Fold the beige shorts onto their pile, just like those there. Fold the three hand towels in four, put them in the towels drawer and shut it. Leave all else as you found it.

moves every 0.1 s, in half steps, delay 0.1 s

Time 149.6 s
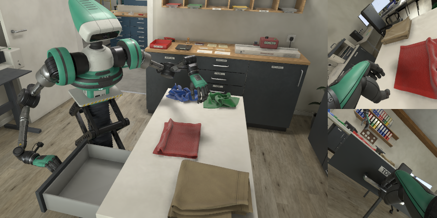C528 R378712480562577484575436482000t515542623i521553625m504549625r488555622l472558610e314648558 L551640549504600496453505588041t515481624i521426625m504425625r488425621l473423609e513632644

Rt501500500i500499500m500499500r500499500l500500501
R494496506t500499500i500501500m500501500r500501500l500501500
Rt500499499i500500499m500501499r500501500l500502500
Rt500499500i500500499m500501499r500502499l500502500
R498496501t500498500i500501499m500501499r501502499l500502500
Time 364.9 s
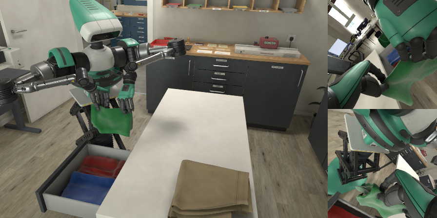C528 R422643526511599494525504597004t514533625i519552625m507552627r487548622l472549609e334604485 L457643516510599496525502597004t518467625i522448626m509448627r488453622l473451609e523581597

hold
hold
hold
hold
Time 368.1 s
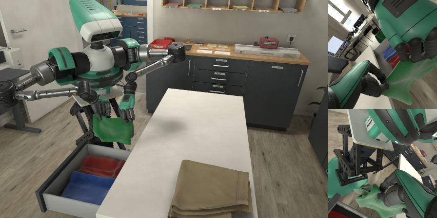C528 R422660527512599499524498597004t514533625i519552625m507552627r487548622l472549609e332609486 L457660518511599500525497597004t518467625i522448626m509448627r488453622l473451609e523589593

R494534480503500498500 L495534482504500500500
R494528475503500498500 L495530477504500500500
R492524469504500500500 L492524469503500498500
R490522466504500500500 L490522466503500498500
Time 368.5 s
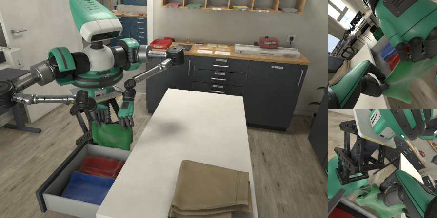C528 R421667522513599502524495597004t514533625i519552625m507552627r487548622l472549609e330610488 L456667513512599504525493597004t518467625i522448626m509449627r488453622l473451609e520592586

R489520464 L491518463503500498500
R492518465502500499500 L491518463
R492518465503500498500 L492518465503500501500
R489518464 L490518466503500501500
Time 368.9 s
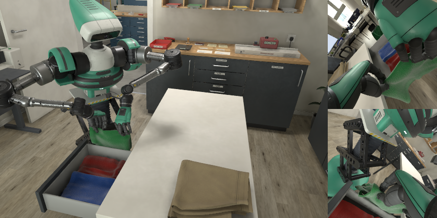C528 R419671514514599504524492597004t514534625i519552625m507552627r487548622l472549609e328610489 L454671505512599506525491596004t518467625i522448626m509449627r488453622l473451609e516595578

R489516464503502501500 L490518466502500499500e475506464
R489516464 L489518464502500499500
R489518464503500501500 L489516464502500499500
R489516464 L489516464502500499500
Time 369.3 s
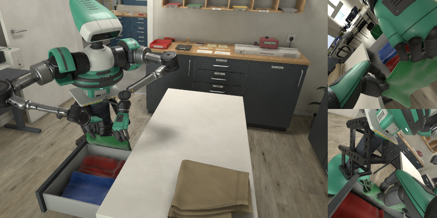C528 R416675506514599506525490596004t514534625i519552625m507552627r487548622l472549609e327610490 L452675497513599508525489596004t518467625i522448626m509449626r488453622l473451609e511596571

R490514466502500499500 L489516464
R490514466 L487514465
R490514466 L490512466
R489512469 L492512469
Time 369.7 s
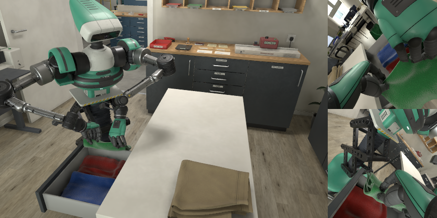C528 R414678499514599507525489596004t514534625i519552625m507552627r487548622l472549609e327611490 L450678490513599509524488596004t518467625i522448626m509449626r488453622l473451609e506599566

R491510475 L491510475
R494508480 L491506479
R496504486 L496504486
R497502492 L497502492
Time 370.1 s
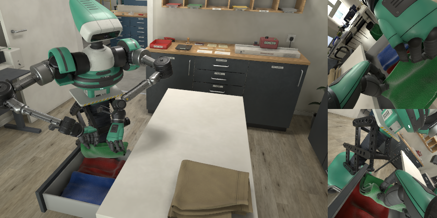C528 R412680494514599507525489596004t514534625i519552625m507552627r487548622l472549609e327611490 L448680485513599509524488596004t518467625i522448626m509449626r488453622l473451609e503601563

hold
hold
hold
hold
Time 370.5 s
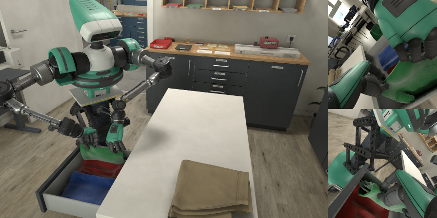C528 R412680494514599507525489596004t514534625i519552625m507552627r487548622l472549609e327611490 L448680485513599509524488596004t518467625i522448626m509449626r488453622l473451609e503602563

hold
hold
L500500500
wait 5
R497500495 L500500496
R496504491 L496504491
R494508483 L494508483
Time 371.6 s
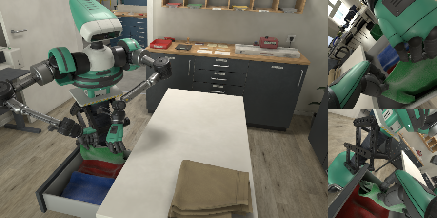C528 R412681493514599507525490596004t514534625i519552625m507552627r487548622l472549609e327611490 L448681484513599509524488596004t518467625i522448626m509449626r488453622l473451609e502602562

R492512477 L490512478
R490514473 L490514473e476506482
R490516473 L490516473
R491520475 L491518475
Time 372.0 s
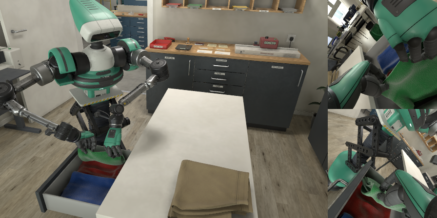C528 R410684487514599507525489596004t514534625i519552625m507552627r487548622l472549609e328613489 L446684478513599509524488596004t518467625i522448626m509449626r488453622l473451609e497604558

R490520478e508500495 L490522478
R491522479 L491522479
R493524478 L491524479e480528491
R493526481 L491524479e481540496
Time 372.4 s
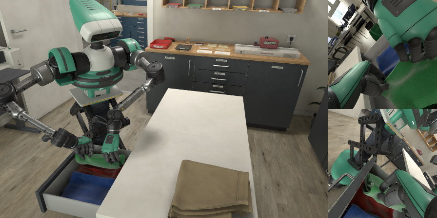C528 R408689482514599507525489596004t514534625i519552625m507552627r487548622l472549609e330613488 L444689473513599509524488596004t518467625i522448626m509449626r488453622l473451609e492609556

R492526484 L492526484e481546500
R494526487 L493526485e482544502
R495526489 L495526489e482542502
R496522491 L496520491e488532503
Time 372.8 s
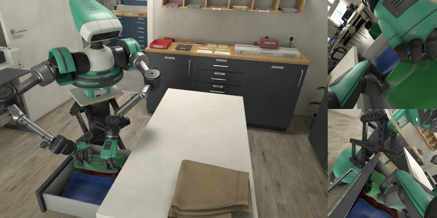C528 R407695479514599507525489596004t514534625i519552625m507552627r487548622l472549609e332616488 L443695470513599509524488596004t518467625i522448626m509449626r488453622l473451609e488618556

R498512494 L498512494e492520503
R499506498 Le497512502
hold
hold
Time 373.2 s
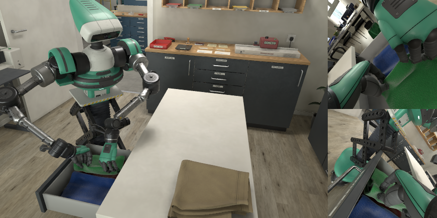C528 R407697478514599507525489596004t514534625i519552625m507552627r487548622l472549609e333616488 L442697470513599509524488596004t518467625i522448626m509449626r488453622l473451609e487621556

hold
L500500500
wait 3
Rt505534485i501483492m498488493r500501500l500501500 Lt501465485i498517492m496511494r500499500l500499500
Rt503519493i501495498m497498497r500508500l498508501 L499498498t499480493i499504497m496502497r499490501l498491501e499510503
R500498496t501497499i503513501m497515499r499518501l498520501 L500498496t498503499i501487501m497485500r499480501l498480501e496516505
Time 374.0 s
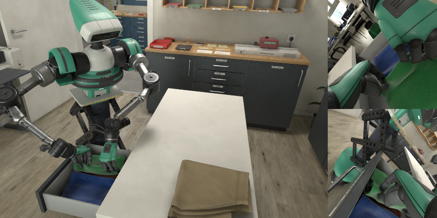C528 R407697478514599507525490596004t514533625i518552625m507552627r487549622l472550609e332616488 L442697469513599509524488596004t517467625i519447626m505449626r488452622l472450609e487622556

R498498494t501486499i502518500m498517499r500526501l501524500 L500500496498500501500t499513499i502480500m500482500r500479500l500479500e495514503
R498498494498500501500t501482500i502518499m499519499r501518500 L498498494t498517500i500481499m500485499r501487499e495510503
R498500497i501513499r501509498 L497498495t499513500m500488499r501491499l501491499e494512502
R500498496t500496500i501505500m500505499l501504499 L497498495t500504500i500496500m500494500r500494500l501494499e494514502
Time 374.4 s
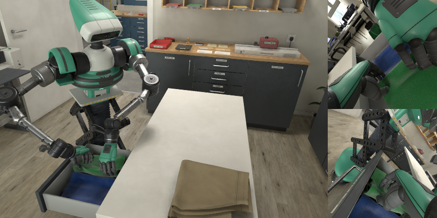C528 R406697477514599507525490596037t515520624i521572625m504572626r487574623l472574610e333616487 L442697468513599508524489596036t515479625i521427625m504430625r488431622l472428610e486625557

R498498494 L498498494m500497500e494512502
R498498494i500499500m500499500 L498498494i500501500r500498500e492512503
R498498494t500501500 L497498495498500501500e492512503
R498498494497500499500 L497498495e495510503
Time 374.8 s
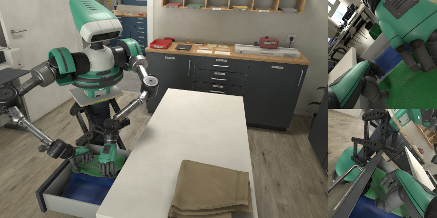C528 R406696476514599506525490596041t515519624i521574625m504574625r487575621l473577609e333616487 L442696467513599509525489596041t515481624i521425626m504425625r488425622l473423609e484628557

R500498496 L500498496e494510502
L500498496
R499498498
R499500498
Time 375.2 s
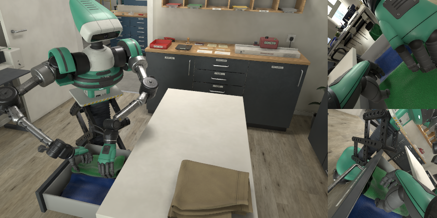C528 R406696475514599505525491596040t515519624i521574625m504574625r487575621l473577609e333616487 L441696466512599508525489596041t515481624i521426625m504425625r488425622l473423609e483629558

L500500500
hold
hold
R499494498 L499494498497500499500
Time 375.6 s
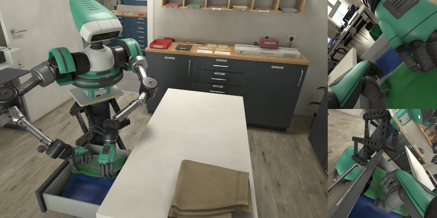C528 R406696475514599505525491596040t515519624i521574625m504574625r487575621l473577609e333616487 L441696466512599508525489596041t515481624i521426625m504425625r488425622l473423609e483629557

R497488495498500501500 L500488496
R497478492497500502500 L499478491498500501500
R498470489496500500500 L498468489497500502500
R498464494496500500500 L497462492494500502500
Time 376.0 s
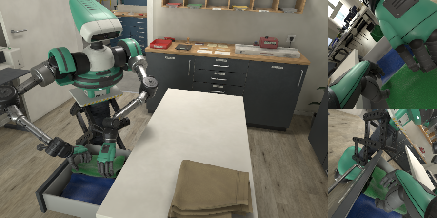C528 R405692473513599503525494597040t515519624i521574625m504574625r487575621l473577609e332614488 L441692464512599506525492597041t515481624i521426625m504425625r488425622l473423609e483627557

R499460498496500500500 L499462498
R502458503494500502500 L500460504496500500500
R503460508 L503458508494500502500
R502460511497500502500 L502460511494500502500
